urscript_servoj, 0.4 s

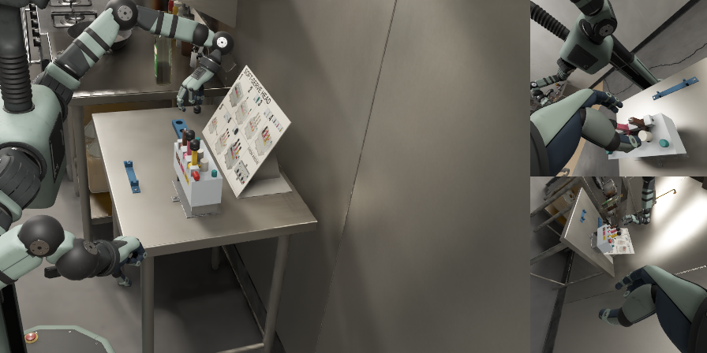R joints 129 104 90 112 83 -43 -139, 342 -383 1118, 34 16 -93, 30 91 27, 28, tips 13 11 104, 13 67 106, 5 37 62, -8 34 55. L joints 142 27 0 74 -21 -100 -129, 454 317 1132, -1 0 -100, 77 64 -1, 55, tips 13 -5 104, 20 -73 105, 6 -73 105, -9 -34 55. Torso joints 764. Base. Camera 434 -1265 1954, 14 82 -56, 99 -10 10
servoj([2.2465, 1.8194, 1.5769, 1.9518, 1.4564, -0.7425, -2.4242]) # right
rq_move(166) # right
set_thumb([0.013, 0.011, 0.104]) # right
set_index([0.013, 0.067, 0.106]) # right
set_middle([0.005, 0.037, 0.062]) # right
set_ring([-0.008, 0.034, 0.055]) # right
servoj([2.4829, 0.4636, 0.0007, 1.2851, -0.3612, -1.7464, -2.2540]) # left
rq_move(80) # left
set_thumb([0.013, -0.005, 0.104]) # left
set_index([0.020, -0.073, 0.105]) # left
set_middle([0.006, -0.073, 0.105]) # left
set_ring([-0.009, -0.034, 0.055]) # left
set_torso([0.764])
set_base([0.000, 0.000, 0.0000])

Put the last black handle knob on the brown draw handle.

rq_move(164) # right
set_thumb([0.012, 0.011, 0.104]) # right
set_index([0.013, 0.067, 0.105]) # right
set_middle([0.005, 0.037, 0.061]) # right
servoj([2.4942, 0.6234, -0.0801, 1.3145, -0.2503, -1.5435, -2.1138]) # left
set_thumb([0.013, -0.006, 0.104]) # left
set_index([0.020, -0.074, 0.105]) # left
set_ring([-0.009, -0.034, 0.056]) # left
set_base([0.000, 0.000, 0.0001])
